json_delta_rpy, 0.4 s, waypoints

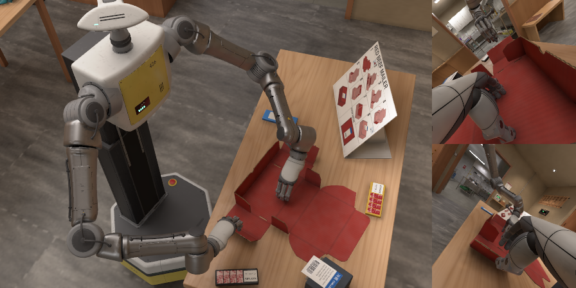R 548 -146 88, 1 47 -88, 1 88 47, 26, tips 15 30 134, 25 72 136, 6 72 135, -11 72 131. L 602 162 17, 1 -1 -100, -13 99 -1, 75, tips 11 -4 133, 24 -96 135, 6 -95 134, -11 -97 131. Base. Camera 1036 -786 1592, -39 49 -78, 82 57 -5

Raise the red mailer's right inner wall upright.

{"right": {"position": {"x": 1.5, "y": 22.8, "z": -29.3}, "rotation": {"roll": 0.0, "pitch": 0.2, "yaw": 0.0}, "grip": 0.15, "thumb": {"thumb_x": 1.0, "thumb_y": 4.0, "thumb_z": 0.0}, "index": {"index_x": 0.0, "index_y": -7.8, "index_z": 0.1}, "middle": {"middle_x": 0.0, "middle_y": -5.0, "middle_z": 0.0}, "ring": {"ring_x": 0.0, "ring_y": -6.3, "ring_z": 0.0}}, "left": {"position": {"x": -3.7, "y": 1.5, "z": -16.4}, "rotation": {"roll": 0.3, "pitch": 0.6, "yaw": -0.3}, "grip": 0.71, "thumb": {"thumb_x": 0.1, "thumb_y": -1.9, "thumb_z": 0.2}, "index": {"index_x": 0.2, "index_y": 1.1, "index_z": 0.9}, "middle": {"middle_x": 0.3, "middle_y": -1.0, "middle_z": 0.8}, "ring": {"ring_x": 0.0, "ring_y": 0.2, "ring_z": 0.0}}}
